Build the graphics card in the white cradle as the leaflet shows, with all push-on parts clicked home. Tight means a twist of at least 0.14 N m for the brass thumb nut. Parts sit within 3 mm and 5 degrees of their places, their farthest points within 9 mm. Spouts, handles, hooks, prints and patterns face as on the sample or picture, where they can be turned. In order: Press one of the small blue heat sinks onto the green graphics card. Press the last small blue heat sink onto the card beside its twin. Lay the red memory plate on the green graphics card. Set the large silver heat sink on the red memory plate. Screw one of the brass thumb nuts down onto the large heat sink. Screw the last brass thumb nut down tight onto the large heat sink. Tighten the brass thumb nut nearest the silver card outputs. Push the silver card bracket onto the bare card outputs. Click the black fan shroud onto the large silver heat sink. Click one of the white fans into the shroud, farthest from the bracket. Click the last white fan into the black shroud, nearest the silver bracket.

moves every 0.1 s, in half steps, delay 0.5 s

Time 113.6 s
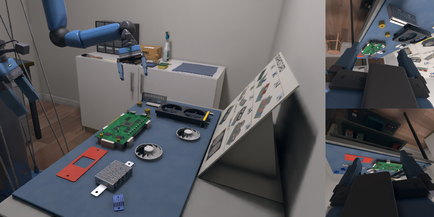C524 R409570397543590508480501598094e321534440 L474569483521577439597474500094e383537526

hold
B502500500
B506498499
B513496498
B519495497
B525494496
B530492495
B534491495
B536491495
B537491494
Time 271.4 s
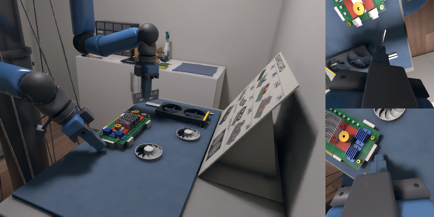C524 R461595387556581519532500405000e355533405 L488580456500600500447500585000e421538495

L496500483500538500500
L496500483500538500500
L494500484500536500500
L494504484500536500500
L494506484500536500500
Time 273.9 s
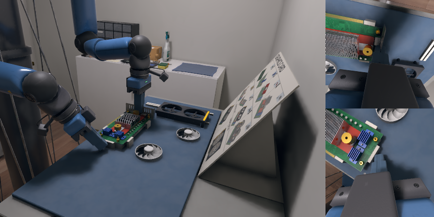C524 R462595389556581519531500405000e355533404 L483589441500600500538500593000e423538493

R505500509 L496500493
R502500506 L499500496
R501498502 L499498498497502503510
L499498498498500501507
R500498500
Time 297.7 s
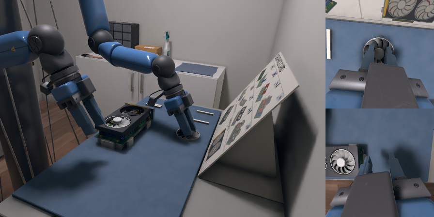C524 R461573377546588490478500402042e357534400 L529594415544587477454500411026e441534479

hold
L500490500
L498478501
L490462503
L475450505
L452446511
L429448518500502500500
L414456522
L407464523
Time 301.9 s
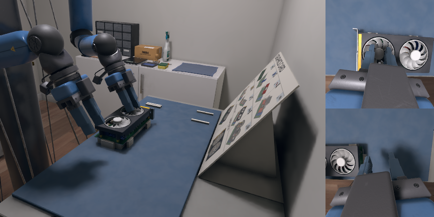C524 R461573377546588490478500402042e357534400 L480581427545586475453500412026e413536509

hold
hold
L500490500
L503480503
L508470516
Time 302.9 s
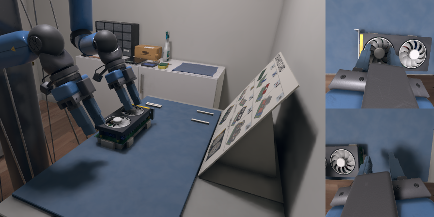C524 R461573377546588490478500402042e357534400 L480578428544586476452500412042e413536510

L529502559501500502500
L521502545
L513500528
L508500516
L504500507
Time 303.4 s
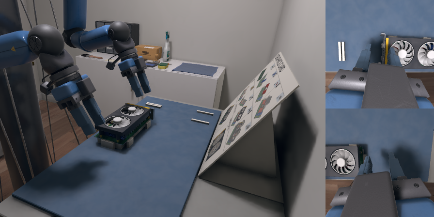C524 R461573377546588490478500402042e357534400 L488573445542588476451500413042e405535510

hold
L500500500
hold
hold
hold
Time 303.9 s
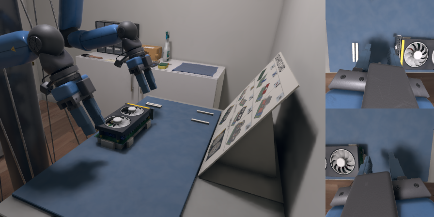C524 R461573377546588490478500402042e357534400 L493573455541588476451500413042e400534507

hold
hold
hold
hold
hold
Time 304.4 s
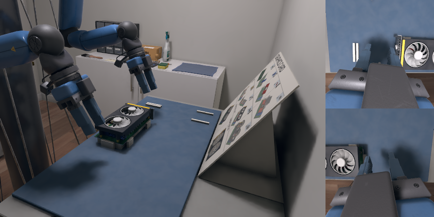C524 R461573377546588490478500402042e357534400 L493573455541588477451500413042e400534507

hold
hold
hold
hold
hold
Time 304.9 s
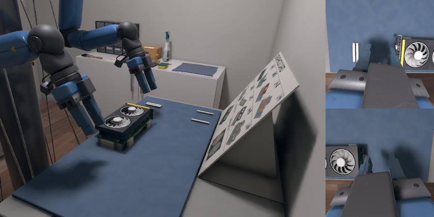C524 R461573377546588490478500402042e357534400 L493573455541588477451500413042e400534507

done
